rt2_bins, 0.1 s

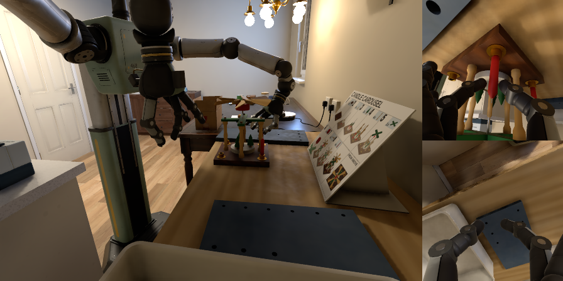R 522 -384 241, 0 2 -100, 10 99 2, 23, tips 0 -21 145, 23 102 129, 0 19 147, -23 102 129. L 600 209 97, -34 -47 -82, 84 -54 -4, 17, tips 0 18 145, 23 -83 142, 0 -16 147, -23 -88 141. Base. Camera 802 -737 371, -42 85 -32, 90 43 -5

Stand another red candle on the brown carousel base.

0 128 128 128 128 128 128 209 128 128 128 128 128 128 128 128 128 128 128 128 131 132 137 128 128 129 201 128 128 128 128 125 126 128 128 128 128 126 126 128 128 128
